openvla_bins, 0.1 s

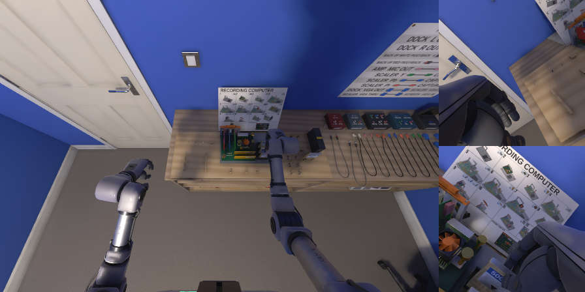R 288 -31 863, 0 35 94, -1 -94 35, 3, tips 15 37 123, 21 55 125, 5 55 125, -12 43 56, -28 40 51. L -330 122 691, 0 41 91, 3 91 -41, 21, tips 15 -29 125, 22 -65 125, 5 -64 125, -11 -40 66, -27 -37 59. Base. Head 0 66. Camera 926, 0 -41 -91

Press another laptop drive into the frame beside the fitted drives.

128 129 130 128 128 128 0 128 128 128 128 128 128 128 128 128 128 128 128 128 128 128 128 128 128 128 128 128 55 128 128 128 128 128 128 128 128 128 128 128 128 128 128 128 128 128 128 128 128
